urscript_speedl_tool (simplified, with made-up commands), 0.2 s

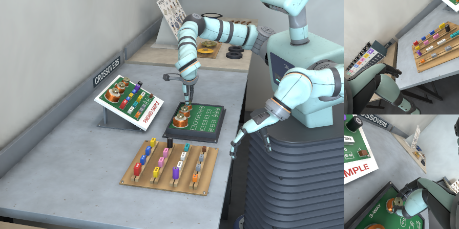R 65 632 1528, 1 100 2, 19 -2 98, 18, tips 11 23 104, 18 53 105, 3 53 105. L 208 544 976, 0 100 0, 97 0 25, 81, tips 13 10 103, 18 -89 104, 3 -90 105. Base. Camera 1538, 0 41 91, 100 -1 0

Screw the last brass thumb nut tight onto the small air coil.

right: speedl(in_tool([-0.005, 0.001, -0.001, 0.02, -0.03, 2.06]), a=5)
right: rq_move(247)
right: set_thumb([0.000, 0.000, 0.000])
right: set_index([0.000, 0.000, 0.000])
right: set_middle([0.000, 0.000, 0.000])
left: speedl(in_tool([0.000, 0.000, 0.000, 0.00, 0.00, 0.00]), a=5)
left: rq_move(0)
left: set_thumb([0.000, 0.000, 0.000])
left: set_index([0.000, 0.000, 0.000])
left: set_middle([0.000, 0.000, 0.000])
set_base([0.000, 0.000, 0.00])
